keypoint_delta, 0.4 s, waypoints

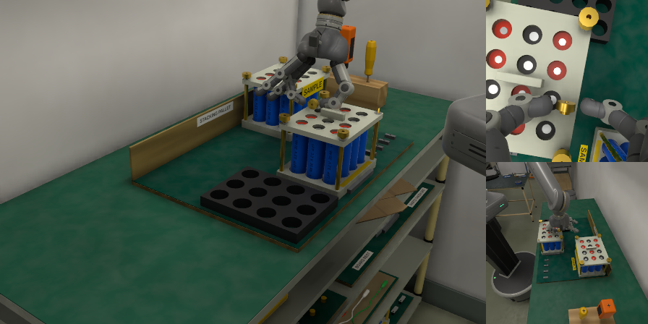R 166 467 1204, -18 92 -34, -89 0 46, 33, tips 0 -30 158, 30 122 159, 0 27 160, -30 115 165. Base. Camera 623, 1 45 89, 100 -2 0

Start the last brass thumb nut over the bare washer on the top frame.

R474493450561516605553517609t500500500i500503498m500500500r500508494 B500500500
